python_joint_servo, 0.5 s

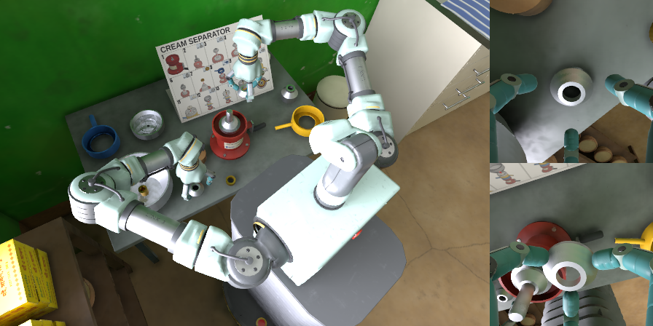R joints 108 38 -102 99 -110 106 -4, 506 -193 198, 0 0 -100, -87 -50 0, 49, tips 0 -34 137, 27 15 133, -28 16 133. L joints 98 32 -115 122 -118 82 -54, 401 128 45, 0 1 -100, -50 -87 -1, 81, tips 0 48 147, 42 -24 146, -42 -24 147. Torso joints 286. Base. Camera -47 325 1055, 35 -33 -88, -65 -76 3
right.servo_j([1.889, 0.658, -1.772, 1.726, -1.916, 1.850, -0.073])
right.gripper.move(0.049)
right.move_thumb(0.000, -0.034, 0.137)
right.move_index(0.027, 0.015, 0.133)
right.move_middle(-0.028, 0.016, 0.133)
left.servo_j([1.717, 0.553, -2.004, 2.124, -2.067, 1.433, -0.946])
left.gripper.move(0.081)
left.move_thumb(0.000, 0.048, 0.147)
left.move_index(0.042, -0.024, 0.146)
left.move_middle(-0.042, -0.024, 0.147)
torso.move(0.286)
base.move(0.000, 0.000, 0.000)

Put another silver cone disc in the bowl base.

right.servo_j([1.894, 0.457, -1.685, 1.755, -1.883, 1.879, 0.153])
right.gripper.move(0.034)
right.move_thumb(0.000, -0.028, 0.135)
right.move_index(0.018, 0.012, 0.129)
right.move_middle(-0.017, 0.011, 0.129)
left.move_index(0.042, -0.024, 0.147)
